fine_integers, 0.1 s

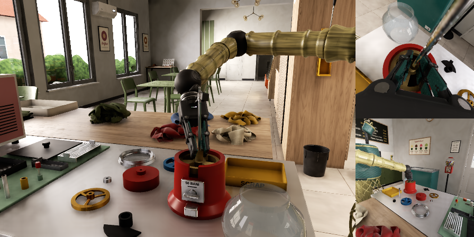R 711 -137 164, 4 71 -71, 100 -6 0, 20. Base. Camera 903 513 415, -19 -95 -24, -98 20 -2
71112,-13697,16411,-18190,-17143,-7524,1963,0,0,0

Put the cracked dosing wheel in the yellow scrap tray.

71075,-13669,19135,-18190,-17161,-7529,969,9,7,1
